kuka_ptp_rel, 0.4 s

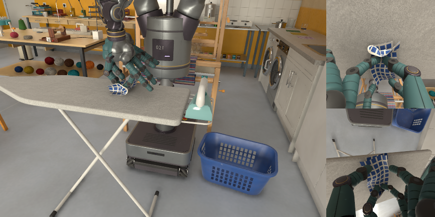R joints 14 43 8 128 -52 9 -48, 523 -110 939, 6 31 -95, -2 95 31, 59, tips 0 -45 232, 37 164 207, 0 42 234, -37 164 207. L joints -24 65 -6 88 -17 42 127, 648 -97 921, -11 1 -99, 0 -100 -1, 6, tips 0 21 229, 37 -161 210, 0 -13 231, -37 -160 210. Torso joints 246. Camera 1642 344 1340, -87 -19 -46, -23 97 3

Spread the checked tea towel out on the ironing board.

R: PTP_REL {A1 0.48, A2 1.67, A3 -0.75, A4 -0.65, A5 -0.62, A6 -1.45, A7 -0.52}
R: GRIP(59.3)
L: PTP_REL {A1 0.03, A2 0.30, A3 -0.08, A4 -0.04, A5 0.00, A6 -0.28, A7 0.02}
L: GRIP(19.9)
L: SET_thumb({thumb_x 0.0, thumb_y 3.5, thumb_z 1.3})
L: SET_index({index_x 0.0, index_y -2.9, index_z -3.4})
L: SET_middle({middle_x 0.0, middle_y -8.2, middle_z 2.5})
L: SET_ring({ring_x 0.0, ring_y -3.0, ring_z -2.9})
